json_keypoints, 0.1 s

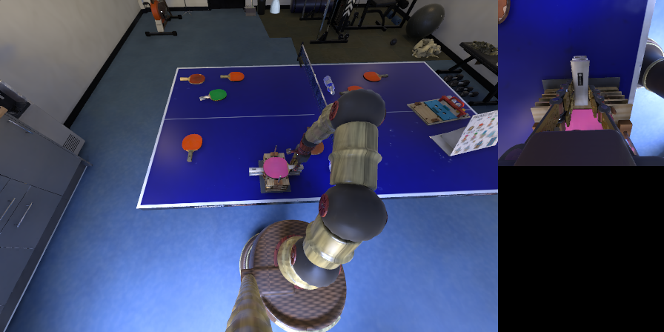R 542 -122 124, 0 7 -100, -100 0 0, 29. Base. Head -3 60. Camera 44 186 1038, 49 -2 -87, -5 -100 0
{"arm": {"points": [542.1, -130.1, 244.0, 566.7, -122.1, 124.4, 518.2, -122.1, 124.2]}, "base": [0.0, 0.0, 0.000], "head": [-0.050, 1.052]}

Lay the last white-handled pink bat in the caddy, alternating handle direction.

{"arm": {"points": [543.1, -128.4, 242.6, 575.2, -121.3, 122.6, 509.6, -121.3, 123.0]}}
